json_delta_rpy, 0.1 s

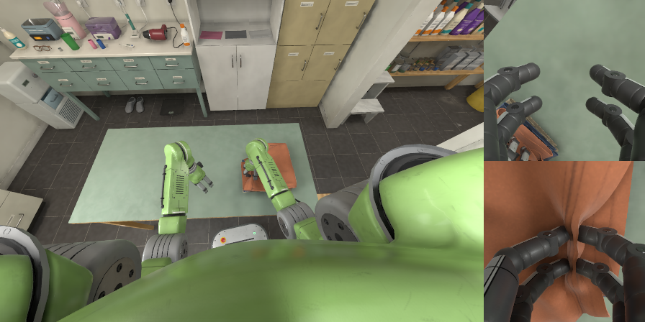R 421 -144 52, 0 0 -100, 18 98 0, 2, tips 18 -1 146, 18 17 144, -18 16 145, -18 -1 145. L 378 119 131, -15 -12 -98, 75 63 -19, 46, tips 18 31 147, 18 -31 147, -18 -31 147, -18 31 147. Base. Head -12 63. Camera 93 -14 872, 45 -9 -89, -20 -98 0

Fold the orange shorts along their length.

{"right": {"position": {"x": 0.2, "y": 1.3, "z": 0.0}, "grip": 0.00}, "left": {"grip": 0.37}}
